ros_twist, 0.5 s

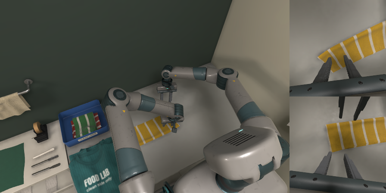R 646 -157 98, -24 11 -96, 30 95 4, 45. L 499 -91 97, 25 -2 -97, 31 95 6, 45. Base. Camera 47 241 1119, 56 -23 -79, -42 -91 -4

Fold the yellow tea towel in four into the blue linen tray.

right_twist: {linear: {x: -0.047, y: -0.017, z: -0.032}, angular: {x: 0.07, y: 0.06, z: 0.46}}
right_gripper: {position: 0.045}
left_twist: {linear: {x: -0.004, y: -0.115, z: -0.032}, angular: {x: 0.00, y: -0.09, z: 0.46}}
left_gripper: {position: 0.045}
cmd_vel: {linear: {x: 0.000, y: 0.000}, angular: {z: 0.000}}
